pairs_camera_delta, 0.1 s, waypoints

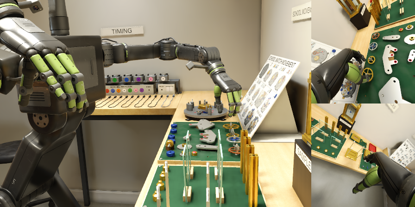R -173 -5 481, 5 98 22, 93 3 -36, 96, tips 15 -12 123, 21 106 124, 4 106 125, -13 107 122, -28 104 102. L 251 28 1038, 8 98 20, -46 -14 88, 48, tips 15 -15 124, 24 -78 126, 6 -78 125, -10 -40 66, -21 -39 60. Base. Camera 344, -5 -98 -21

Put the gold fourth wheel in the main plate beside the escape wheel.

R: rotation rx=+0.0 ry=+0.0 rz=-0.1 | L: position x=+6 y=+18 z=-37 rotation rx=-0.2 ry=-1.1 rz=-0.3 grip=+1 thumb thumb_x=+0 thumb_y=+0 thumb_z=+0 index index_x=+0 index_y=+0 index_z=+0 middle middle_x=+0 middle_y=+1 middle_z=+0 ring ring_x=+0 ring_y=+0 ring_z=-1 little little_x=+0 little_y=+0 little_z=+0 | base forward=+0 left=+0 turn_left=+0.0
